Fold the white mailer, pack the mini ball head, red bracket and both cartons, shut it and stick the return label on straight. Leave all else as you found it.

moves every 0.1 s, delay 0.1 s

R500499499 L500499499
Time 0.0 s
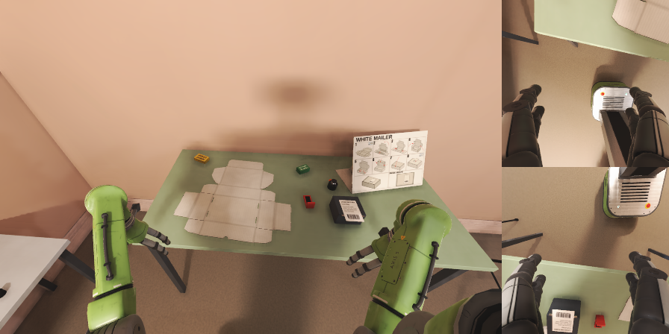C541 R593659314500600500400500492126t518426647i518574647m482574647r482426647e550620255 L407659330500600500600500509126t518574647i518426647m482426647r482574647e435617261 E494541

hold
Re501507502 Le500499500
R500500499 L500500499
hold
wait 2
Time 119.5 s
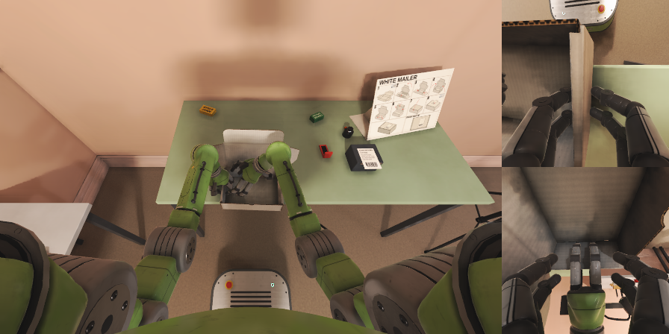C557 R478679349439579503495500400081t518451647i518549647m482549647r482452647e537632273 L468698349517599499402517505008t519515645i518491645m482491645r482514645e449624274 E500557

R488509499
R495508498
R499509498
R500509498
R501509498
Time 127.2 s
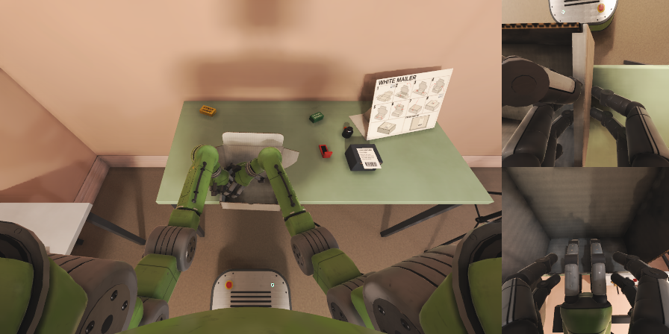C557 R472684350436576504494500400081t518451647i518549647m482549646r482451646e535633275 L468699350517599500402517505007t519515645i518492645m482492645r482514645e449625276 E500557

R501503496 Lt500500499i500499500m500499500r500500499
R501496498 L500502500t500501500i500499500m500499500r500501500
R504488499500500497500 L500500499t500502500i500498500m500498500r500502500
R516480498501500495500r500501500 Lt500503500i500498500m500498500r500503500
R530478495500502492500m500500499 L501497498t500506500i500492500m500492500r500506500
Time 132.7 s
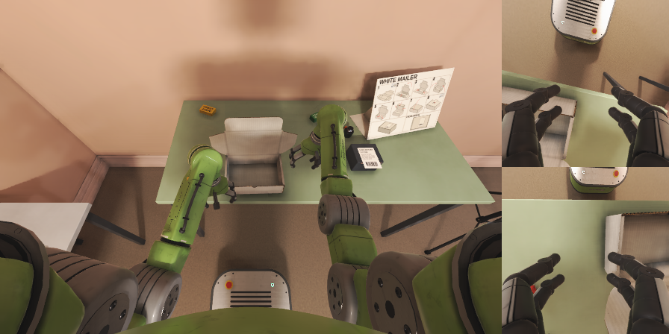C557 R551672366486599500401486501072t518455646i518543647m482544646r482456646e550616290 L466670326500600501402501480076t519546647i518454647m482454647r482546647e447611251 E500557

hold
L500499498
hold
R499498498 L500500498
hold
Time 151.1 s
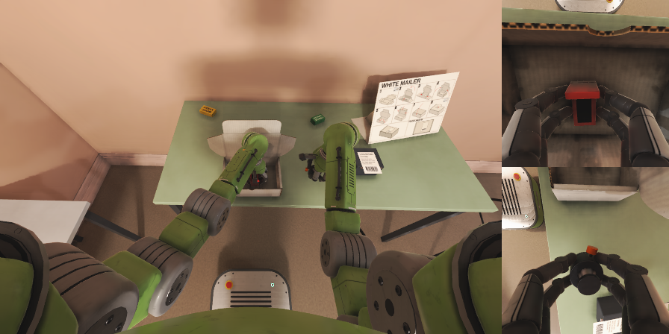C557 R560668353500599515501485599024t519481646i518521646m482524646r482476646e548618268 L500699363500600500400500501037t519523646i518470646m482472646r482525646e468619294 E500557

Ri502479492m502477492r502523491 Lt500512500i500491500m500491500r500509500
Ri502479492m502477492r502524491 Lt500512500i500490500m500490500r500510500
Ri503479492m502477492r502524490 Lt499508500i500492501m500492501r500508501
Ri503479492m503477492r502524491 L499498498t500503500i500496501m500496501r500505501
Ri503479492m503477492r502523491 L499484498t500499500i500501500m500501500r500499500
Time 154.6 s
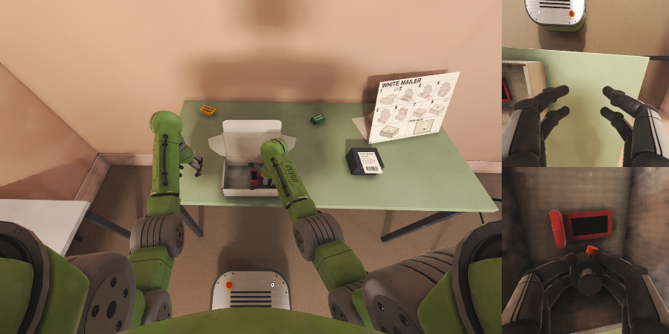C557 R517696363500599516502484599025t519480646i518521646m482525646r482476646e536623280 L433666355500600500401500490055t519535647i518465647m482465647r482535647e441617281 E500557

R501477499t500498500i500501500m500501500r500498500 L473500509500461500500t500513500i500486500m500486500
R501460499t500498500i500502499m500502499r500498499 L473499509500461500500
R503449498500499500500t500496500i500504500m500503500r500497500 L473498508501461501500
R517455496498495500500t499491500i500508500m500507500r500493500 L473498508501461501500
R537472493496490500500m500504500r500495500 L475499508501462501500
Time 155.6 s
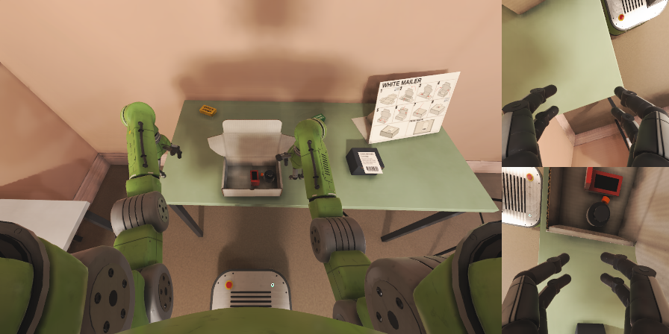C557 R551674357498600506470493595045t519469647i518531646m482532647r482469646e547617276 L412667363500600500457500410086t519551647i518449647m482449647r482551647e434610289 E500557

R568500488494482497500
R548500491496487497500 L500499499
R522500495498494498500
hold
hold
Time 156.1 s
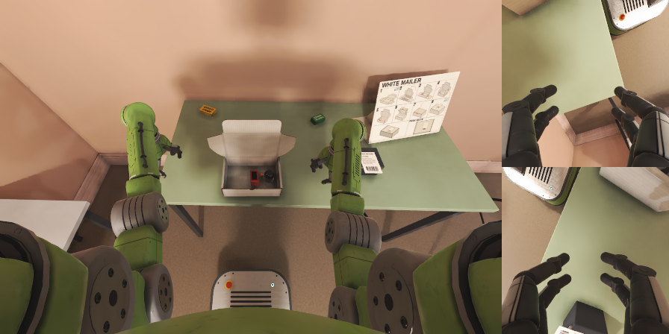C557 R570674353499600500453500588045t519469647i518531646m482531647r482469646e552616278 L412667363500600500457500410086t519551647i518449647m482449647r482551647e433610288 E500557

hold
R500499499
hold
R501499499
hold
hold
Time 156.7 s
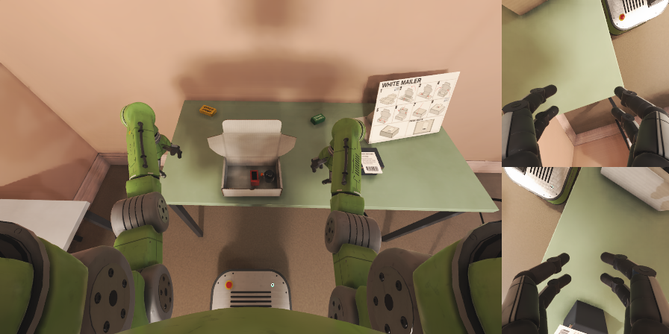C557 R570674353500600500453500588045t519469647i518531646m482531647r482469646e553616278 L412667363500600500457500410086t519551647i518449647m482449647r482551647e434610289 E500557

hold
R500496499 L500496498
R501489499e500496502 L500488499e500493501
R501486499e500493502 L500486499e500489501
R500487499e500491502 L500487499e500489501
R500491498e500491501 L500491498e500491501
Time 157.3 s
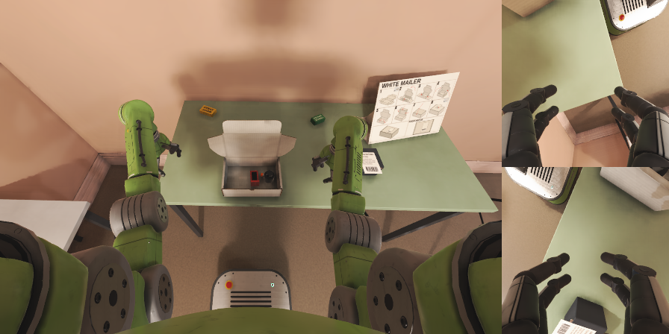C557 R571672354500600500453500588045t519469647i518531646m482531647r482469646e553615278 L412664363500600500457500410086t519551647i518449647m482449647r482551647e434609288 E500557

R500491499e500491501 L500491499e500491501
R500491499e500491501 L500490499e500491501
R500491499e500492501 L500491499e500491501
R500492499e500492501 L500492499e500492501
R500491499e500492501 L500491499e500492501
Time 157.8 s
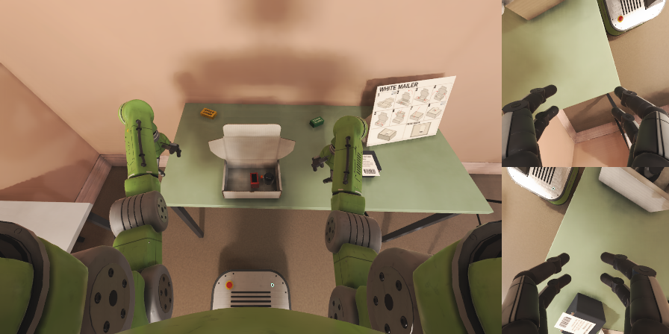C557 R571672353500600500453500588045t519469647i518531646m482531647r482469646e553615278 L412664363500600500457500410086t519551647i518449647m482449647r482551647e434609289 E500557

R500492499e500492501 L500491499e500492501
R500493499e500493501 L500493499e500493501
Re500495501 Le501495501
R500499499e500496501 Le501497500
hold
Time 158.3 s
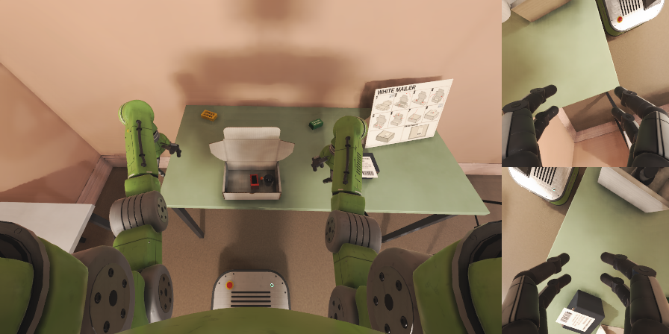C557 R571673354500600500453500588045t519469647i518531646m482531647r482469646e553616278 L412665363500600500457500410086t519551647i518449647m482449647r482551647e434609289 E500557

hold
hold
B502500500
B506499500
B512498500
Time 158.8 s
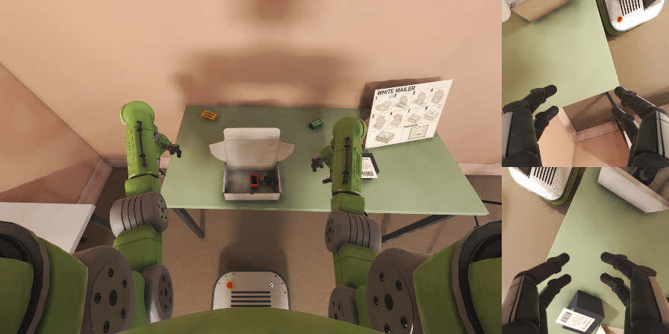C557 R571673354500600500453500588045t519469647i518531646m482531647r482469646e553616279 L412665363500600500457500410086t519551647i518449647m482449647r482551647e434610289 E500557

B519497499
B525496499
B531495499
B536494499
B541493498
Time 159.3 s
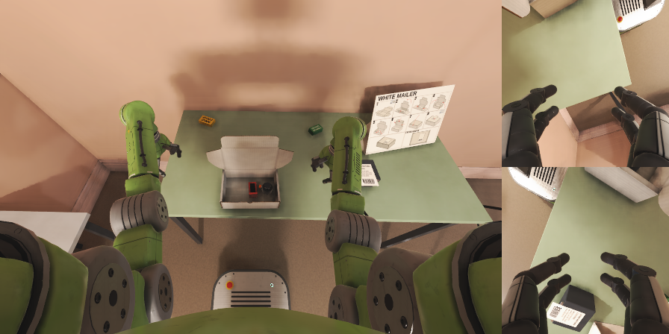C557 R571673354500600500453500588045t519469647i518531646m482531647r482469646e553616279 L412665363500600500457500410086t519551647i518449647m482449647r482551647e434610289 E500557

B545493498
B549492498
B552492498
B554491498
B556491498
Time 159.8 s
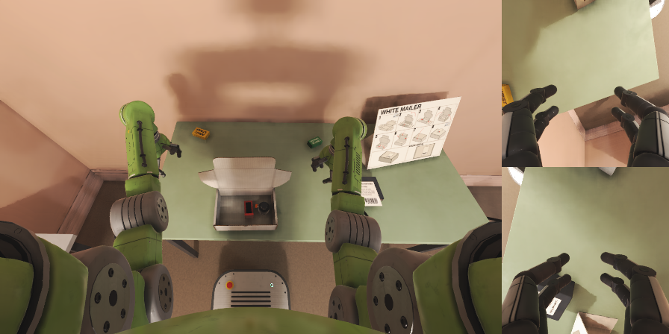C557 R571673354500600500453500588045t519469647i518531646m482531647r482469646e553616279 L412665363500600500457500410086t519551647i518449647m482449647r482551647e434610289 E500557

B557491498
B557491498
B557491498
B556491498
B554491498
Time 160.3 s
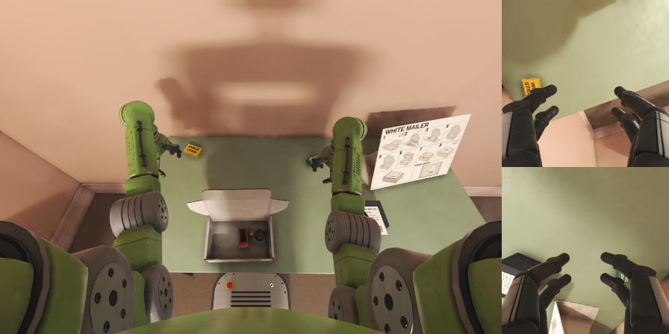C557 R571673353500600500453500588045t519469647i518531646m482531647r482469646e553616278 L412665363500600500457500410086t519551647i518449647m482449647r482551647e434610288 E500557

B551491498
L501499498 B548492498
B544493499
B540494499
B535495499
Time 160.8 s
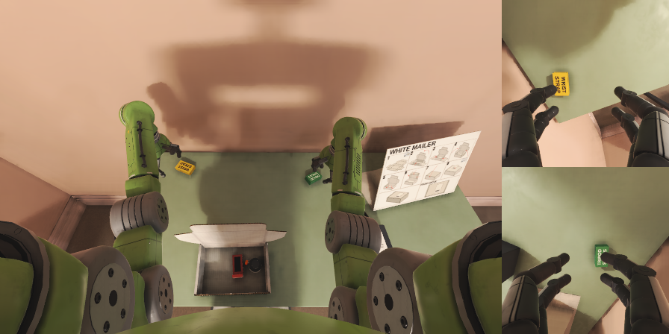C557 R571673353500600500453500588045t519469647i518531646m482531647r482469646e552616277 L412665362500600500457500410086t519551647i518449647m482449647r482551647e433610287 E500557

B529495499
B523496499
B517497499
B512498499
hold
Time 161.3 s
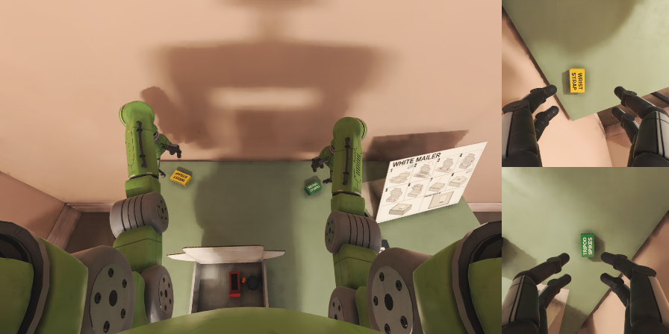C557 R571673353500600500453500588045t519469647i518531646m482531647r482469646e552616277 L412665362500600500457500410086t519551647i518449647m482449647r482551647e433610287 E500557

hold
hold
hold
hold
hold
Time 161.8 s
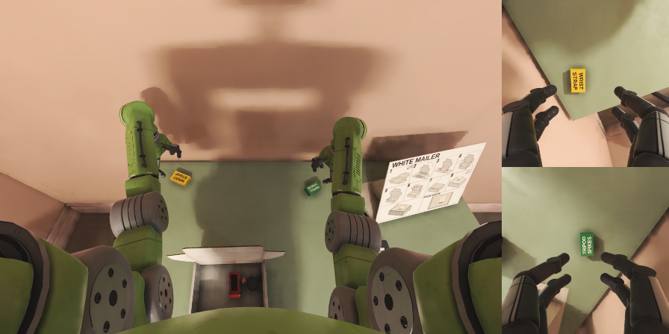C557 R571673354500600500453500588045t519469647i518531646m482531647r482469646e553616279 L413665363500600500457500410086t519551647i518449647m482449647r482551647e434610289 E500557

hold
hold
hold
hold
R497531500t500494500i500505500m500505500r500495500 L498523506500499500500
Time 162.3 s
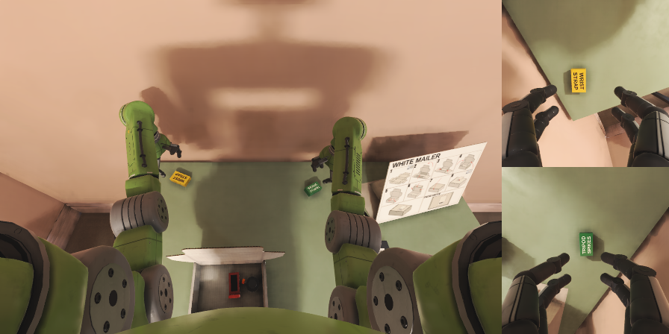C557 R571674354500600500453500588046t519469647i518531646m482532647r482469646e553616278 L412666363500600500457500410086t519551647i518449647m482449647r482551647e434610289 E500557

R495558502t500489500i500511500m500510500r500489500 L496548514500498500500
R496549501500499500500t500485500i500515500m500514500r500485500 L496562518500498500500
R499518502 L496556518
L497534510502499501500
L498511502
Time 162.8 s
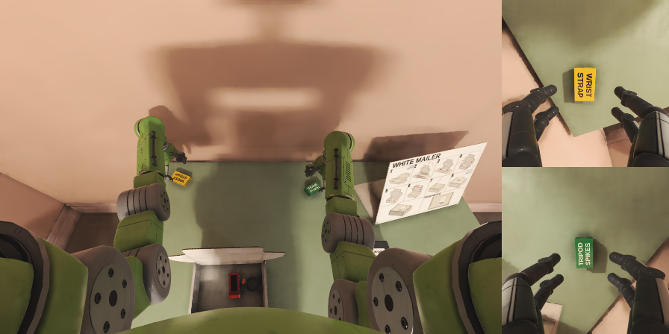C557 R569690354500600500452500588076t519454647i518546647m482545647r482454646e553622278 L411690370500600499460499408086t519551647i518449647m482449647r482551647e432615296 E500557

hold
L501499497
L501500499500500500500
hold
R500501501
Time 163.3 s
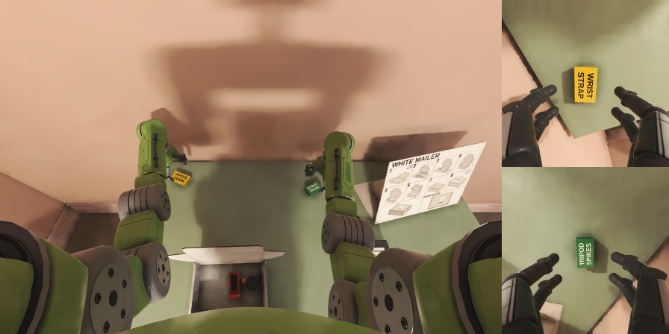C557 R569690354500600500452500588076t519454647i518546646m482546647r482454646e552622279 L411691370500600500460500408086t519551647i518449647m482449647r482551647e431615297 E500557

hold
R500500499
hold
hold
hold
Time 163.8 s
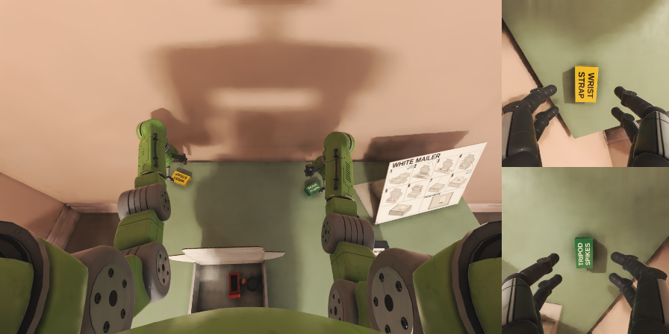C557 R569690354500600500452500588076t519454647i518546646m482546647r482454646e552622279 L411690370500600500460500408086t519551647i518449647m482449647r482551647e431615297 E500557

R500517499t500505500i500495500m500495500r500506500 L500517498t500495500i500504500m500505500r500496500
R500533498 L500534497
R499537498t500505500i500495500m500495500 L500537497i500504500r500496500
R500531499t500505500i500495500m500495500r500505500 L500530498t500498500i500504500m500505500r500496500
R500524499t500505500i500495500m500495500r500505500 L500523499i500504500m500505500r500496500
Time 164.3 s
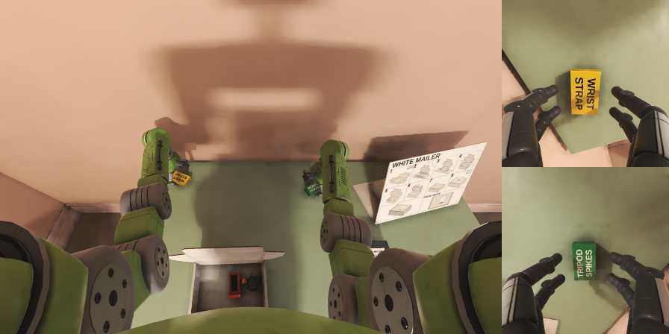C557 R569705354500600500452500588064t519460647i518540646m482540647r482460646e553625280 L411706369500600499460500408076t519546647i518454647m482455647r482546647e431618299 E500557

R500518498t500505500i500495500m500495500r500505500 L501517498t500499500i500504500r500496500
R500509498t500505500i500495500m500495500r500505500 L500509498t500498500i500505500m500505500r500495500
Rt500505500i500495500m500495500r500505500 Lt500497500i500505500m500505500r500495500
Rt500505500i500495500m500495500r500505500 L500499499t500495500i500505500m500505500r500495500
Rt500505500i500495500m500495500r500504500 Lt500495500i500505500m500505500r500495500
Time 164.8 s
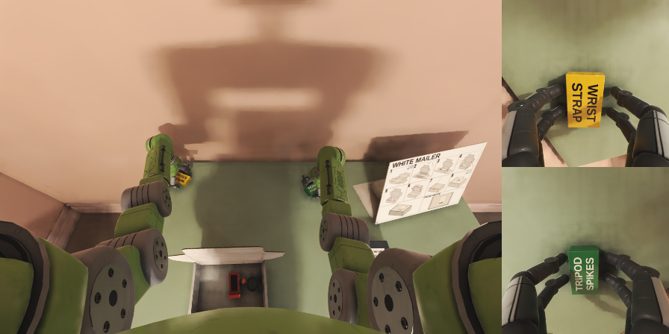C557 R569709354500600500452500588051t519467647i518534647m482533647r482467646e553626281 L410709370500600500460500408067t519543647i518460647m482461647r482540647e430618300 E500557

Rt500505500i500495500m500495500r500504500 Lt500495500i500505500m500505500r500495500
Rt500505500i500495500m500495500r500504500 Lt500495500i500505500m500505500r500495500
Rt500505500i500495500m500495500r500504500 Lt500495500i500505500m500505500r500495500
Rt500505500i500495500m500495500r500504500 Lt500495500i500505500m500505500r500495500
Rt500505500i500495500m500495500r500504500 Lt500495500i500505500m500505500r500495500
